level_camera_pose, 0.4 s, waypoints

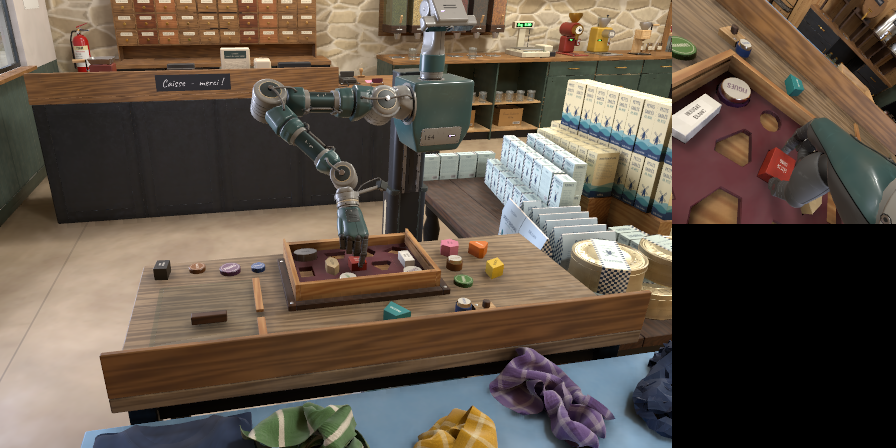R 63 653 1262, 1 100 1, 21 1 -98, 21, tips 15 22 124, 15 72 125, 6 45 63, -10 42 56, -22 42 51. Base. Camera 699, 0 40 92, 100 -1 0
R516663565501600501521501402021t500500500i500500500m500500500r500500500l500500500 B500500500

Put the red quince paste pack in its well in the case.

R516664565501600501521501402007t500506499i501493499r500501500
